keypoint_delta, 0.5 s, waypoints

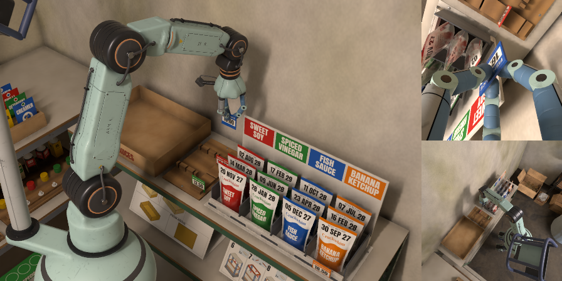R 52 871 1161, 1 100 2, 63 -2 77, 7, tips 0 -7 146, 11 7 147, -12 7 147. Base. Camera 1146, 0 64 77, 100 1 0

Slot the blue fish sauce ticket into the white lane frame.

R492552316516501518508498508t500509495i497493497m502494498 B500500500
